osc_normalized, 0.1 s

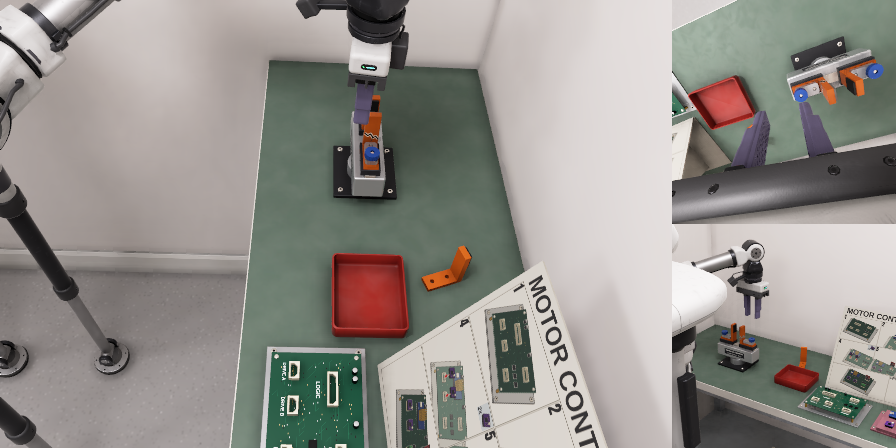R 753 83 234, -1 -1 -100, 11 99 -1, 33. Base. Camera 682 -535 781, 5 60 -80, 100 0 6

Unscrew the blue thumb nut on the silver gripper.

[0.020, 0.020, -0.024, 0.005, -0.001, -0.002, 0.39, 0.000, 0.000, 0.000]
